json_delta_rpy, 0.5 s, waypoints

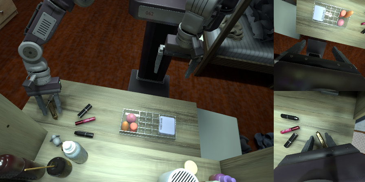R 575 -453 38, 41 11 -90, 40 -92 6, 45. L 407 6 220, 0 0 -100, 0 -100 0, 110. Camera 808 -117 652, -55 1 -83, -14 99 10

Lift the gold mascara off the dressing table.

{"right": {"position": {"x": 0.5, "y": -0.3, "z": -16.9}, "rotation": {"roll": -0.1, "pitch": -0.2, "yaw": -0.1}}, "left": {"position": {"x": 0.1, "y": 0.0, "z": -0.1}}}
